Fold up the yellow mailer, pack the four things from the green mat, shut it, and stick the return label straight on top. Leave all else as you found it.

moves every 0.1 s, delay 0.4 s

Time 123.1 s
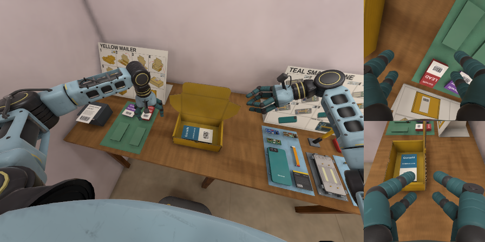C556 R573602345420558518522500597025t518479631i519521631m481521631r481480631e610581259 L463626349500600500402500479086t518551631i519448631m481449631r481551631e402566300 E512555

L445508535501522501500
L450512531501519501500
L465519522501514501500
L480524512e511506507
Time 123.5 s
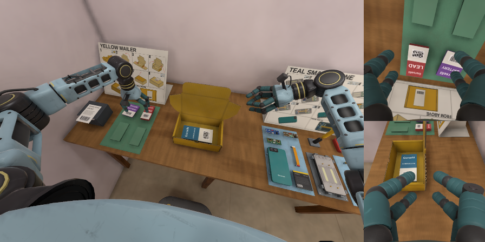C556 R573602345420558518522500597025t518479631i519521631m481521631r481480631e610581259 L445627360501600499400501505086t518551631i519448631m481449631r481551631e399565298 E512555

L493520504e508504505
hold
hold
hold
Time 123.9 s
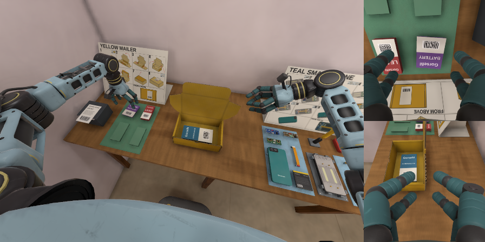C556 R573602345421558518522500597025t518479631i519521631m481521631r481480631e610581259 L426631372501600499405501531086t518551631i519448631m481449631r481551631e402566300 E512555

hold
hold
hold
L502499498
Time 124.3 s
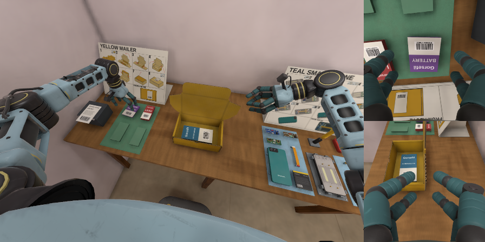C556 R573602345420558518522500597025t518479631i519521631m481521631r481480631e610581259 L424636373500600499406500533086t518551631i519448631m481449631r481551631e403567301 E512555

hold
hold
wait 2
L501510501i500502500m500501500r500499500
L502521503
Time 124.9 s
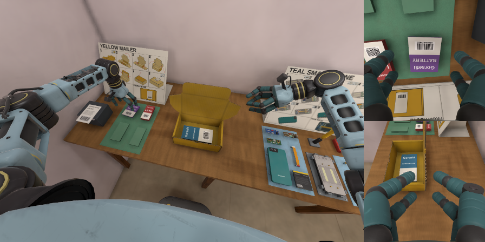C556 R573602345420558518522500597025t518479631i519521631m481521631r481480631e610581259 L424637373500600500406500533086t518551631i519448631m481449631r481551631e403567301 E512555

L502531505
L503535506r500499500
L502534505
L502530504501501500500
L502520502
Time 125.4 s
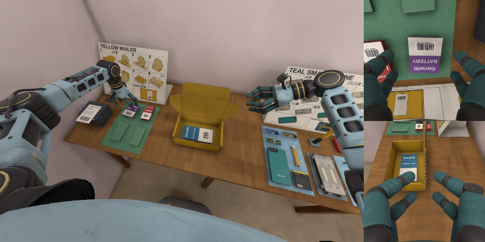C556 R573602345420558518522500597025t518479631i519521631m481521631r481480631e610581259 L424639374500600500406500533085t518551631i519449631m481449631r481551631e404568301 E512555

L501510500
hold
hold
hold
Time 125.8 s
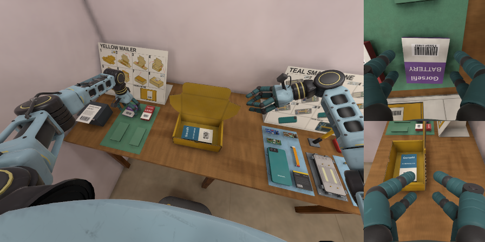C556 R573602345421558518522500597025t518479631i519521631m481521631r481480631e610581259 L425651376500600499406500533085t518551631i519450631m481449631r481551631e411573304 E512555

Lt500494500i500505500m500505500r500495500
hold
Li500505500m500505500r500495500
Lt500495500i500505500m500505500r500495500
Lt500495500i500505500m500505500r500495500
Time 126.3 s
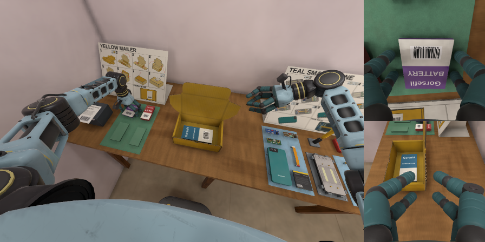C556 R573602345420558518522500597025t518479631i519521631m481521631r481480631e610581259 L425653376500600500406500534085t518551631i519450631m481449631r481550631e412574304 E512555

Lt500495500i500505500m500505500r500495500
Lt500495500i500505500m500505500r500495500
Lt501500500i500501500m500505500r500495500
Lt500497500i500505500
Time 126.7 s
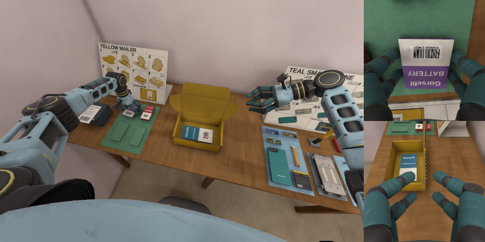C556 R573602345420558518522500597025t518479631i519521631m481521631r481480631e610581259 L425653376500600500406500534075t518545631i519455631m481454631r481546631e412574304 E512555

Lt500491499i500514499m500513499r500487499
Lt500485499i500522498m500521498r500479498
Lt500484498i500524497m500524497r500476497
Li500524497
hold
L500492498
L500480496
L499465494
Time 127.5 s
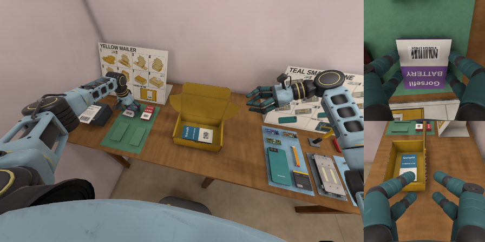C556 R573602345420558518522500597025t518479631i519521631m481521631r481480631e610581259 L425653376500600500406500534064t518539631i519459631m481460631r481540631e412574304 E512555

L499450492
L502443489500497500500
L509442484499491500500e479477491
L516451481499485500500
L522466479499480500500
